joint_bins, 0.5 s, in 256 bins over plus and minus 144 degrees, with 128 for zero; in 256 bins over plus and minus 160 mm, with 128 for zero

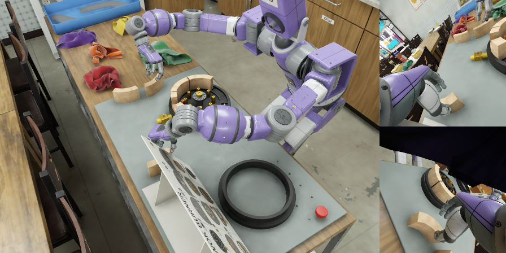R joints 120 59 -67 69 120 -99 -102, 553 -329 108, 24 10 -97, -39 92 0, 40, tips 15 19 124, 23 74 125, 6 74 125, -10 41 66. L joints 124 22 -70 54 93 -70 -27, 699 72 108, 0 0 -100, -56 83 0, 40, tips 15 -19 125, 24 -74 125, 7 -75 125, -10 -40 66. Torso joints 258. Base. Camera 946 756 967, -31 -61 -73, -87 50 -4

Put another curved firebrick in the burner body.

126 129 128 129 128 129 128 106 128 128 128 128 128 128 128 128 128 128 128 128 128 128 128 128 128 128 128 106 128 128 128 128 128 128 128 128 128 128 128 128 128 128 128 128
